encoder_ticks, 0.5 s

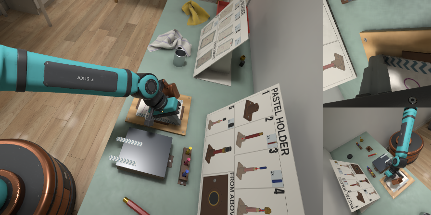R joints -39 17 103 -44 34 -22, 756 461 30, 65 3 -76, -76 -4 -65, 0. Camera 735 85 662, -8 55 -83, 96 27 9
1599,2236,3222,1548,2433,1799,0

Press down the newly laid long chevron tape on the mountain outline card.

1580,2209,3262,1528,2437,1835,0
